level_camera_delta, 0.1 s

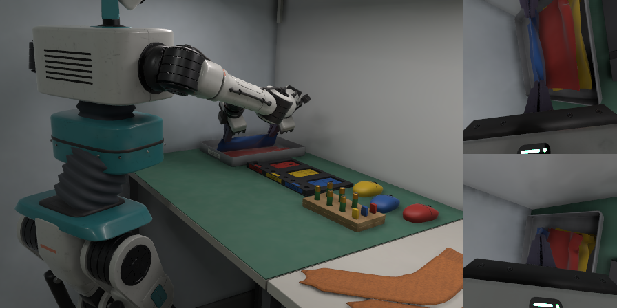R 162 402 1721, -15 65 75, 34 74 -58, 3. L -4 401 1623, -11 72 69, 38 67 -64, 2. Base. Camera 474, 1 27 96, 100 -2 0

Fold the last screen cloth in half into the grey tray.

R505508491498500497503 L505509492497500497498 B500500500
